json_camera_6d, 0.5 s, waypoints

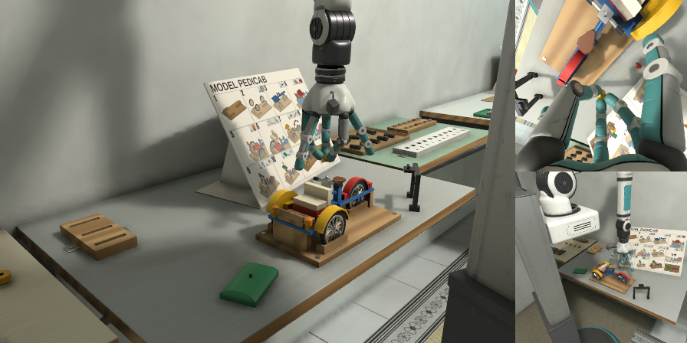R 144 -36 933, 0 95 32, -52 -27 81, 10, tips 0 -13 146, 91 -30 145, 8 11 146, -8 11 146, -94 -31 143. Base. Camera 388, 0 -95 -31
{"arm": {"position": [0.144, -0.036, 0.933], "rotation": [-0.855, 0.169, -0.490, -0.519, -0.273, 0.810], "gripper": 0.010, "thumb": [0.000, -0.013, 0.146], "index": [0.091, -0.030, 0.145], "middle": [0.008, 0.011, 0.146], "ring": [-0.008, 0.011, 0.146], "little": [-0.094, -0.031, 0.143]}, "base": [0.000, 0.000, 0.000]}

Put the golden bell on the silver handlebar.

{"arm": {"position": [0.132, -0.037, 0.833], "rotation": [-0.850, 0.166, -0.500, -0.527, -0.264, 0.808], "gripper": 0.000, "thumb": [0.000, -0.006, 0.142], "index": [0.090, -0.030, 0.144], "middle": [0.005, 0.006, 0.143], "ring": [-0.005, 0.006, 0.143], "little": [-0.095, -0.031, 0.143]}, "base": [0.000, 0.000, 0.000]}
